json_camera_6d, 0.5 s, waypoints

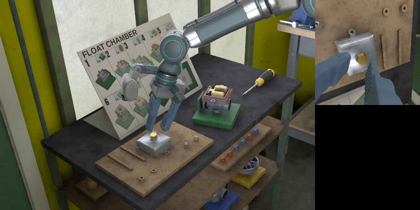R -17 61 1166, -26 87 41, -91 -8 -40, 30. Base. Camera 745, -7 -85 -52
{"arm": {"position": [-0.017, 0.061, 1.166], "rotation": [0.315, 0.478, -0.820, -0.914, -0.080, -0.398], "gripper": 0.030}, "base": [0.000, 0.000, 0.000]}

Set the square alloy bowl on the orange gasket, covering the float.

{"arm": {"position": [-0.022, 0.081, 1.171], "rotation": [0.315, 0.478, -0.820, -0.914, -0.081, -0.398], "gripper": 0.030}, "base": [0.000, 0.000, 0.000]}
